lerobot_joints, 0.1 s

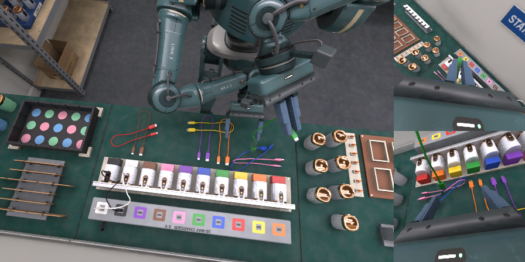R joints 65 8 -115 120 8 -107 -62, 353 9 92, 80 1 -61, 1 -100 -1, 100. L joints 145 3 -115 106 98 -89 -57, 442 46 423, 64 42 -64, 57 -82 2, 11. Torso joints 424. Base. Camera 616 -124 825, -34 -4 -94, -10 99 -1
{"right_j1.pos": 64.9, "right_j2.pos": 7.8, "right_j3.pos": -115.2, "right_j4.pos": 120.3, "right_j5.pos": 7.8, "right_j6.pos": -107.3, "right_j7.pos": -62.4, "right_grip.pos": 91, "left_j1.pos": 145.0, "left_j2.pos": 2.9, "left_j3.pos": -115.1, "left_j4.pos": 105.8, "left_j5.pos": 98.0, "left_j6.pos": -88.5, "left_j7.pos": -56.6, "left_grip.pos": 10, "t1.pos": 424.1, "forward.pos": 0.0, "left.pos": 0.0, "turn_left.pos": 0.0}

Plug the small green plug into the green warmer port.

{"right_j1.pos": 64.8, "right_j2.pos": 7.7, "right_j3.pos": -115.2, "right_j4.pos": 120.2, "right_j5.pos": 7.9, "right_j6.pos": -107.4, "right_j7.pos": -62.4, "right_grip.pos": 91, "left_j1.pos": 144.5, "left_j2.pos": 5.0, "left_j3.pos": -114.0, "left_j4.pos": 108.2, "left_j5.pos": 94.0, "left_j6.pos": -84.7, "left_j7.pos": -60.6, "left_grip.pos": 0, "t1.pos": 424.1, "forward.pos": 0.0, "left.pos": 0.0, "turn_left.pos": 0.0}
